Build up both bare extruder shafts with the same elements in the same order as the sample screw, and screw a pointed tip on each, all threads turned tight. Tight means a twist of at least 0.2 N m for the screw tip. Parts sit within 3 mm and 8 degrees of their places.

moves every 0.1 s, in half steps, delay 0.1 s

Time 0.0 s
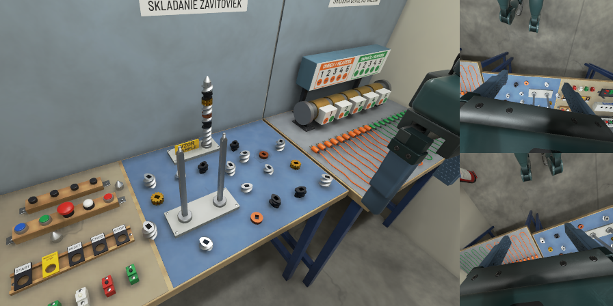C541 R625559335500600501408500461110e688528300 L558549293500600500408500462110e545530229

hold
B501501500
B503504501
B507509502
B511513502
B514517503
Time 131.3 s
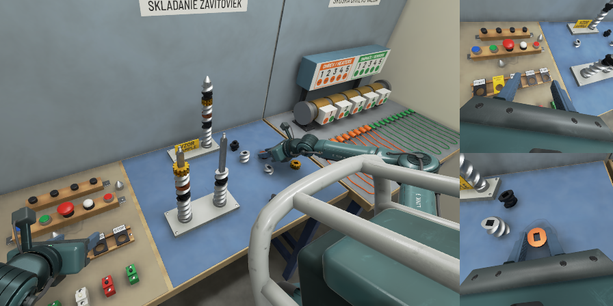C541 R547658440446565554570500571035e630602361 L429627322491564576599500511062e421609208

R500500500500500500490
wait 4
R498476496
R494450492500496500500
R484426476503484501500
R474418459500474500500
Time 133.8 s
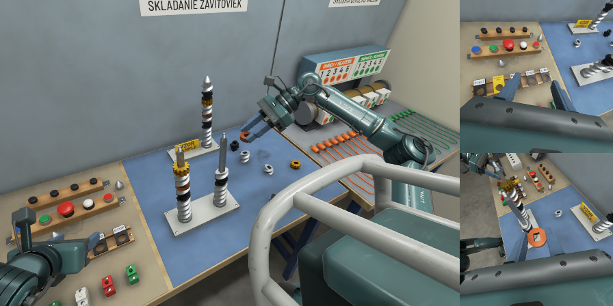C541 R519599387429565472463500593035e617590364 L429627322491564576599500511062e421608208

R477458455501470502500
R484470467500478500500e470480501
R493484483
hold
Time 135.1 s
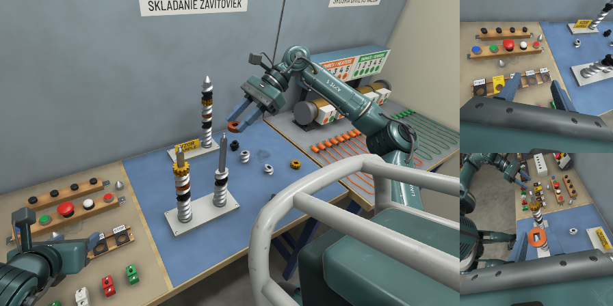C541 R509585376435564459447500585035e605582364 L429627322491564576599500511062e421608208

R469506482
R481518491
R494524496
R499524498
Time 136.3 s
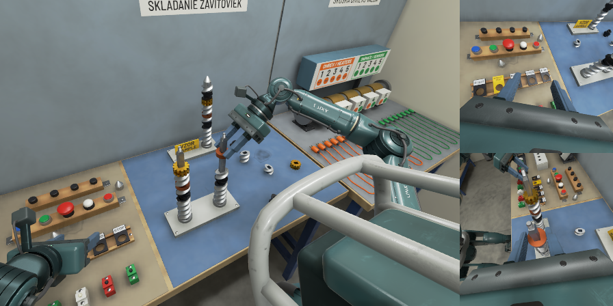C541 R503607373435564460448500585035e606589366 L429627322491564576599500511062e421609208

R502566499
R502546499
R500524500
R500510500
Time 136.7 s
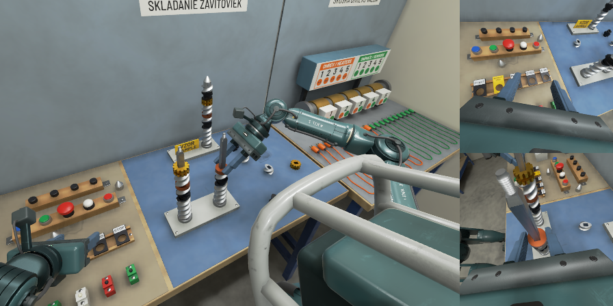C541 R503619373435564460448500585035e609596368 L429627322491564576599500511062e421609208

hold
hold
R500506500500500500527
hold
R500502500
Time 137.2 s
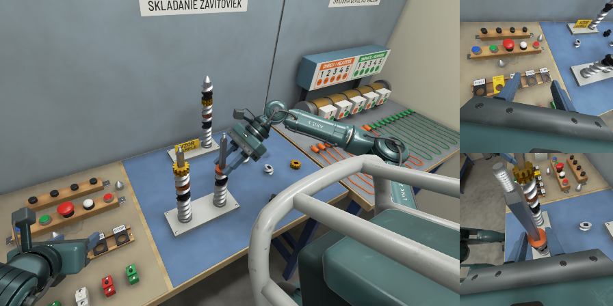C541 R503620373435564460448500585040e609596368 L429627322491564576599500511062e421609208

hold
hold
hold
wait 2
R519494514
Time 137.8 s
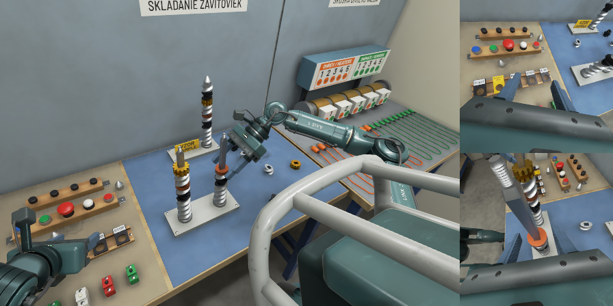C541 R503620373434564460448500585062e609596368 L429627322491564576599500511062e421609208

R539492532500502500500
R553502554500508500500e533500491
R556518572499514498500e532510493
R546536585499522498500e524518496
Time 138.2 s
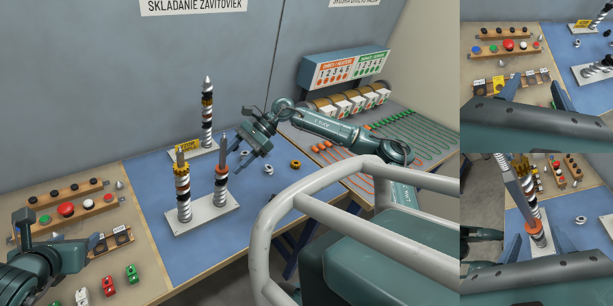C541 R510620379433564462450500587062e614597367 L429627322491564576599500511062e421609208

R534554592500528500500e520520496
R530558594500530500500e513522499
R532554595502532499500
R537552595502532499500
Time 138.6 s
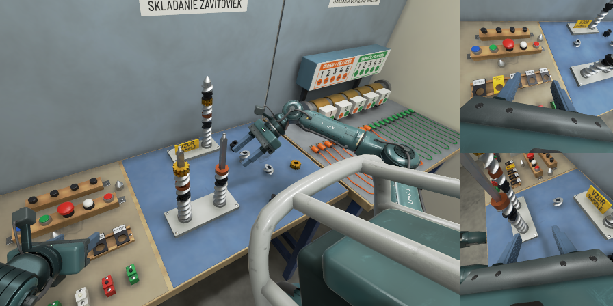C541 R519629398428564474467500594062e618601366 L429627322491564576599500511062e421609208

R538552597500532500500
R535554596500532500500
R530552589502530499500
R526544574502526499500
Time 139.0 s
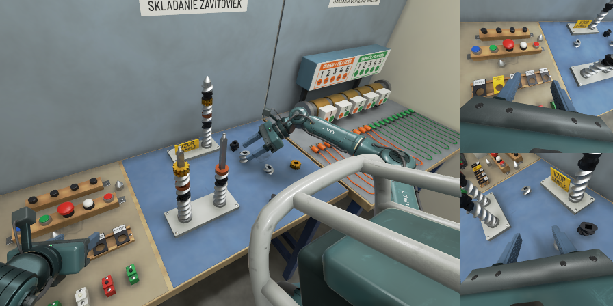C541 R526640419424564492489501599062e618606367 L429627322491564576599500511062e421609208

R519530553500520500500
R509516527
hold
hold
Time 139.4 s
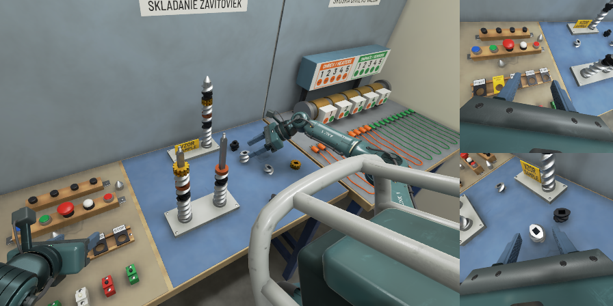C541 R530647431423564503504501600062e616609368 L429627322491564576599500511062e421609208

hold
hold
hold
R491512499
R481524497
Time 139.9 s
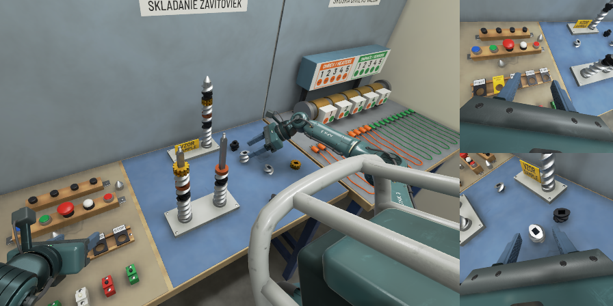C541 R530648431423564503504500600062e616610368 L429627322491564576599500511062e421609208

R477536497
R480540499
R488538498
R496526500502500499500
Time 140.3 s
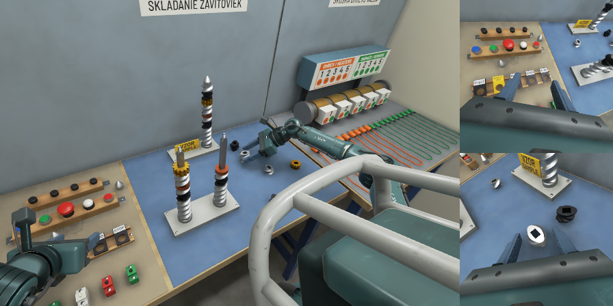C541 R526655430423564502504500600062e613612368 L429627322491564576599500511062e421609208

R500514500
hold
hold
R500500500500500500460
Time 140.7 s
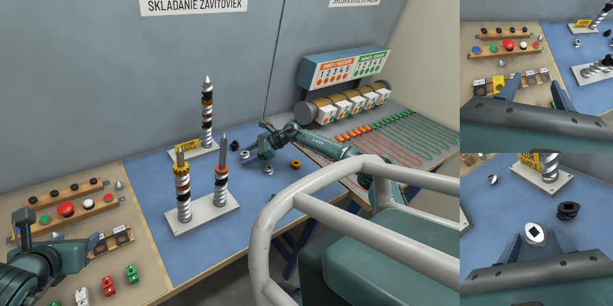C541 R526658430423564503504500600062e613614369 L429627322491564576599500511062e421609208

R500500500500500500460
R500500500500500500460
R500500500500500500460
R500500500500500500460
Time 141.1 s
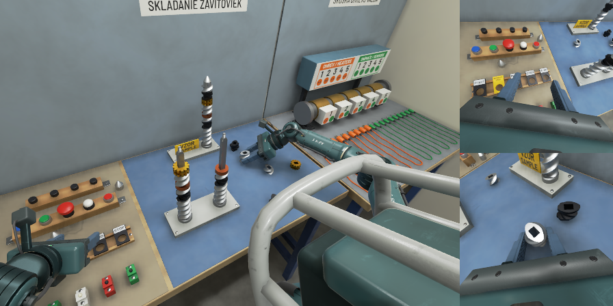C541 R526658430423564503504500600040e613614369 L429627322491564576599500511062e421609208

hold
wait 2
R499478498
R499454492e510470498 Le502500499
R496428476
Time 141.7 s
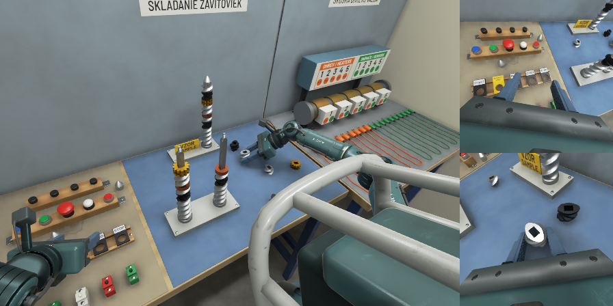C541 R525655430424564503504500600039e613613369 L429627322491564576599500511062e421609208

R494416459
R491418441
R488422429498498501500
R488428423
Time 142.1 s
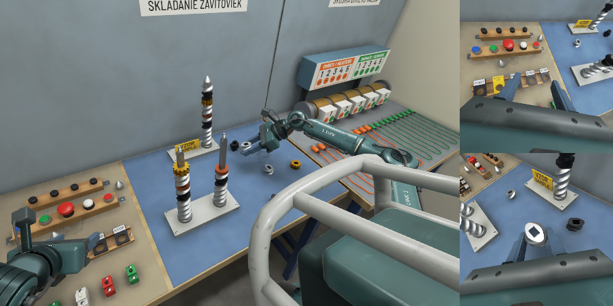C541 R524637418424564503504500600039e622602365 L429627322491564576599500511062e421608208

R488428423
R489426425500496500500
R488424429e515466485
R488422429e513462484
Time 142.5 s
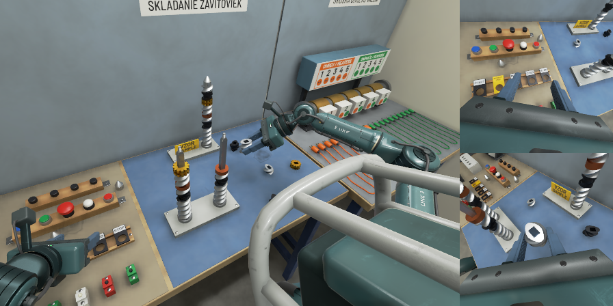C541 R521621402424565502502500600039e627596361 L429627322491564576599500511062e421609208

R488422429498498501500e511464485
R488424429e507466486
R488426429e504470488
R487428427500498500500e501468487
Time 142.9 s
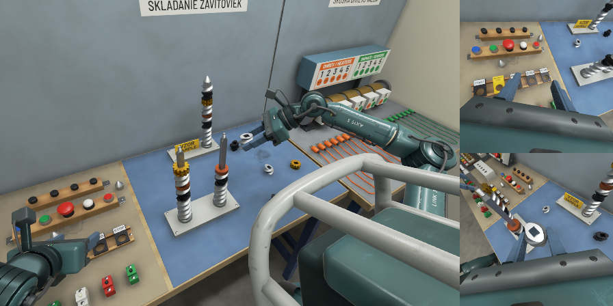C541 R519607388424565501501500600039e629590359 L429627322491564576599500511062e421608208

R487430432500496500500e497466488
R490442444e495468489
R493460462e497480493
R496482480
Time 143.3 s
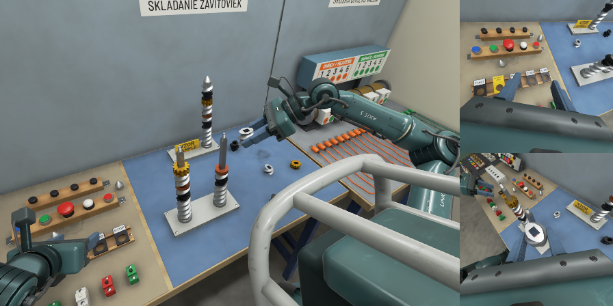C541 R517593374424565500500500600039e628582356 L429627322491564576599500511062e421608208

hold
R500498500
hold
R498496501
R487478501
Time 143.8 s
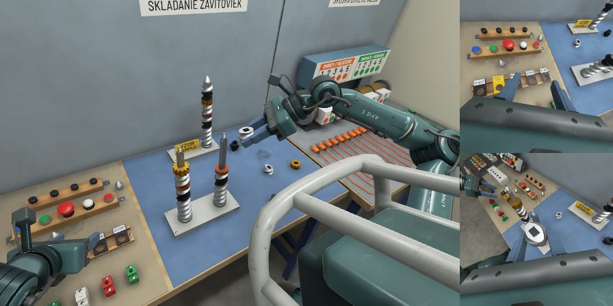C541 R517592374424565500500500600039e628582356 L429627322491564576599500511062e421608208

R475460502
R460454501
R451464501
R451482501
